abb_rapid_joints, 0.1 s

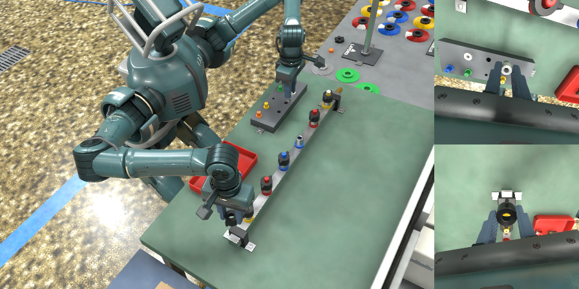R joints 134 48 -124 81 -63 95 -77, 494 -333 154, 0 0 -100, -97 -23 0, 31. L joints 129 42 -109 110 -60 89 -116, 393 163 126, -1 0 -100, 2 -100 0, 18. Torso joints 247. Base. Camera 829 -722 986, -44 50 -74, 82 56 -11
T_ROB_R: MoveAbsJ [133.6,47.8,-123.9,81.2,-63.0,95.0,-77.3], vmax, fine, tool0;
T_ROB_R: g_MoveTo 31.3;
T_ROB_L: MoveAbsJ [129.4,41.8,-109.1,110.0,-60.1,89.0,-116.2], vmax, fine, tool0;
T_ROB_L: g_MoveTo 18.1;
Set_torso [247.2];
Set_base [0.0,0.0,0.0];

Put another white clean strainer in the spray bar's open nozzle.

T_ROB_R: MoveAbsJ [133.5,47.9,-123.9,81.3,-63.0,94.9,-77.3], vmax, fine, tool0;
T_ROB_R: g_MoveTo 0.4;
T_ROB_L: MoveAbsJ [127.5,32.3,-108.6,100.0,-58.9,88.2,-117.2], vmax, fine, tool0;
T_ROB_L: g_MoveTo 12.6;
Set_torso [248.0];
Set_base [0.0,-0.1,0.0];
